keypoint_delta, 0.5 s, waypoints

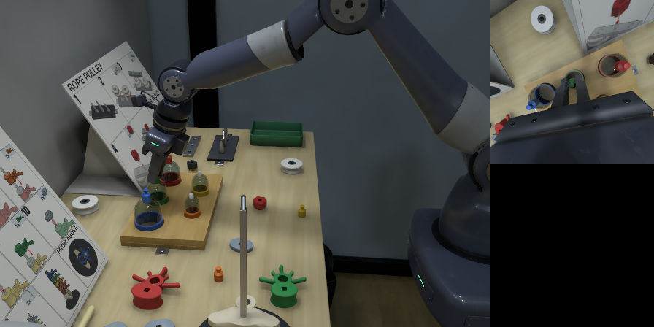R -192 471 878, -32 94 9, 24 -1 97, 16. Base. Camera 558, 0 45 89, 100 0 0

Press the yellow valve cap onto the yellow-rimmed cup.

R500500500497500487504500514 B500500500
